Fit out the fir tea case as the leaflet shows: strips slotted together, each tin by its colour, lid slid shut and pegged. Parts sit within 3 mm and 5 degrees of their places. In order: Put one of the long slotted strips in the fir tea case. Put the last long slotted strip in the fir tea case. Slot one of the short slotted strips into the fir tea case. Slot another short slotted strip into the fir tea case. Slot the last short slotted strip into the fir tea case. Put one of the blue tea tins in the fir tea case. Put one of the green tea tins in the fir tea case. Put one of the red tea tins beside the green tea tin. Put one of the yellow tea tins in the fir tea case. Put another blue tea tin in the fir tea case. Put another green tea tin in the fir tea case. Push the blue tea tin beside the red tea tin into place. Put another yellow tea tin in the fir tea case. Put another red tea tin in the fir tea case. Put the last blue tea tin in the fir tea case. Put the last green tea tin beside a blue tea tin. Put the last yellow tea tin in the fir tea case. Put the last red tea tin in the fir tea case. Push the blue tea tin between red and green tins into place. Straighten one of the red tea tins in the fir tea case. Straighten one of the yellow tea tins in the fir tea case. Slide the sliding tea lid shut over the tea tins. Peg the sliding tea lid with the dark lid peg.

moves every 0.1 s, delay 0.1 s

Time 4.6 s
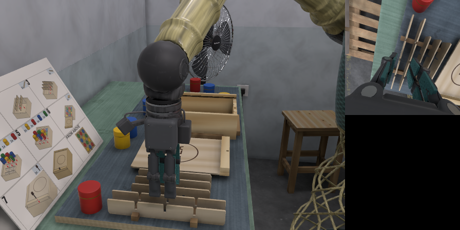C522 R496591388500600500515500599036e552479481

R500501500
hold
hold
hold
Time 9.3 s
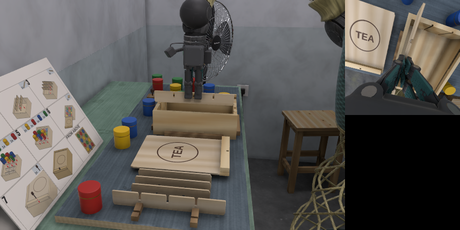C522 R517578489500600499515501599003e566440565

R509503549e517498537
R507505538e512500527
R505506525e506501516
R502506513
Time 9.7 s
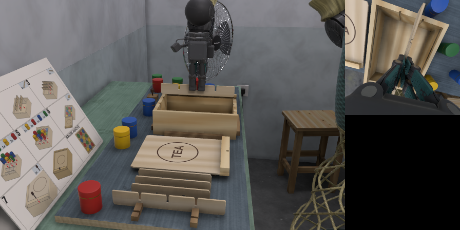C522 R521579509500600499515501599003e572439582

R501505505
R500503501
hold
hold
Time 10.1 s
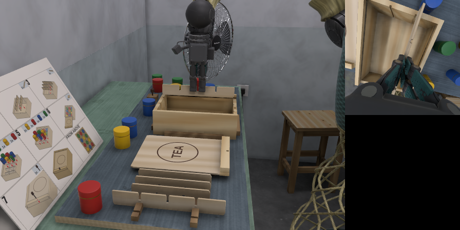C522 R521581513500600500515500599003e573439583

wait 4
R501503498
R502506497
R502509498
R501511499
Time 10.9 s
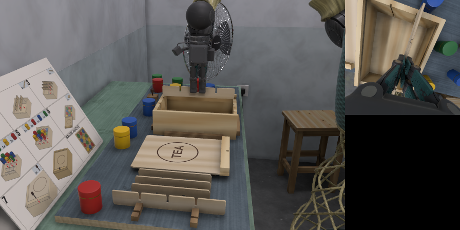C522 R521582513500600500515500599003e572440582

R501512500
R500512500
R500513500e491506496
R500514500e490507495
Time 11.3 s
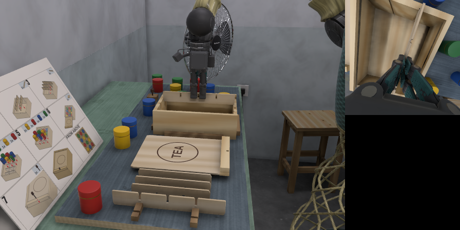C522 R522588512501600500515500599003e569441579

R500516500e490507492
R500517500e490507491
R500516499501500500500e490507490
R500515499
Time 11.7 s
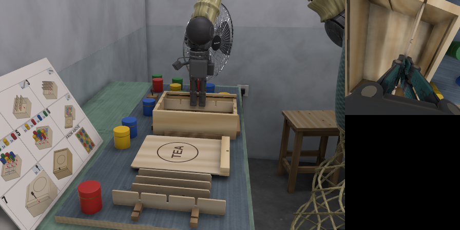C522 R522594512501600500515500599003e565444576

R500513500
R500510500
R501507500
R501505500
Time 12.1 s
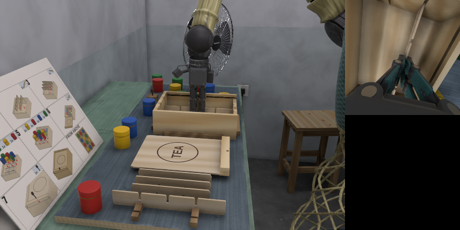C522 R522600512501600501515499599003e561446573

hold
hold
R500501500500500500510
R500501500500500500508
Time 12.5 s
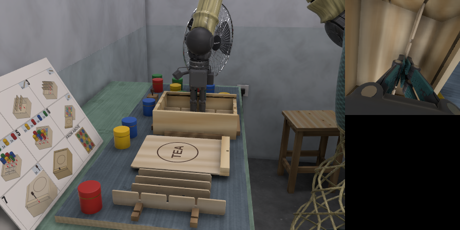C522 R522601512501600501515499599003e561446572

hold
R500500499
hold
hold
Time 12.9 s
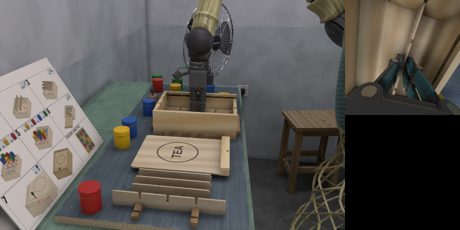C522 R522602512501600501515499599014e561447572

hold
R500493500
R500484500
R501471500e517490517
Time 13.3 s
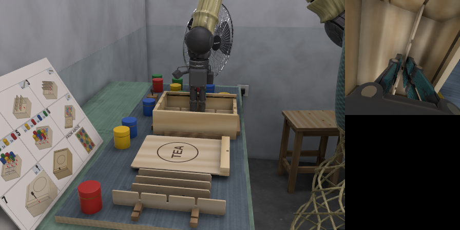C522 R522600512501600501515499599014e561446572

R501461499e521487521
R499460493e520487514
R497467483500500500522e512490502
R493479467
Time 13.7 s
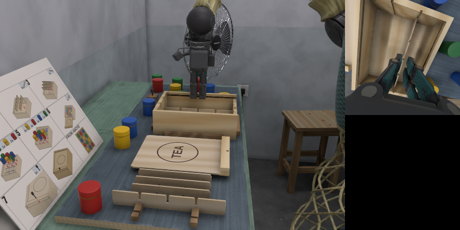C522 R522584511500600500515500599014e569441579

R490489453
R489496445e482503459
R489499444e481507460
R489500445e482508459
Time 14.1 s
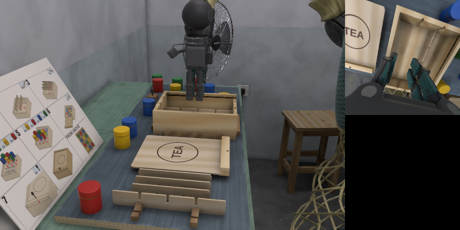C522 R517580490501600501515499599036e566440567

R489501446e484509459
R489500445e485510460
R489500445
R489500446
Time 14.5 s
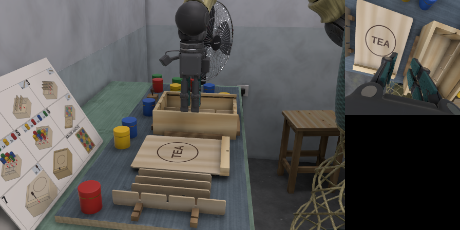C522 R513579467501600501515499599036e559444548

R489501445e489514460
R489500445e489516462
R489500446e491516461
R489500446e492517461
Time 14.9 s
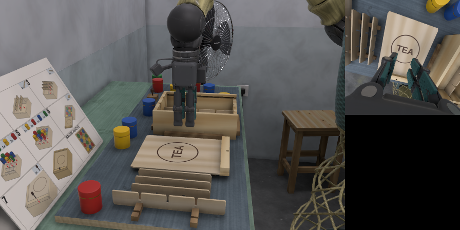C522 R508579443501600501515499599036e554450530

R489501446
R488500446499500501500
R489500446
R490503446e495525461
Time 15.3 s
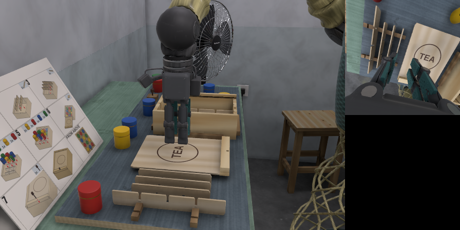C522 R503580419501600501515499599036e552458511

R489507448
R489518455
R492527464
R496528479
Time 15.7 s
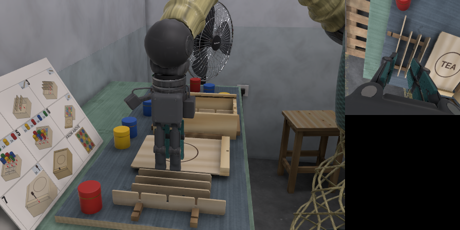C522 R499585398501600501515499599036e550470494

R497524491
R498515499
R500508501e496505503
R500503500499500500500e497503504
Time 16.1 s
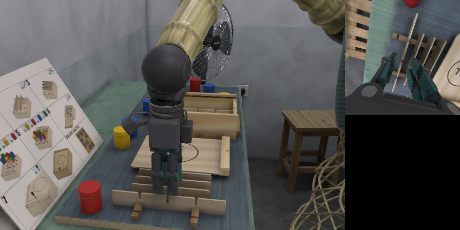C522 R498594394500600501515499599036e549478487

Re499501502
R500500501
hold
hold
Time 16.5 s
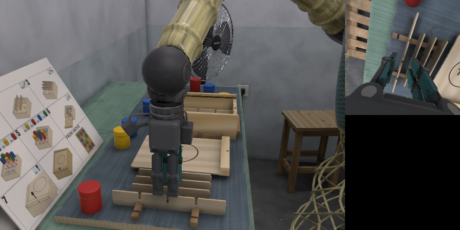C522 R498594394500600500515500599036e548479487

hold
hold
R500503500500500500484
R500508500
R500514500
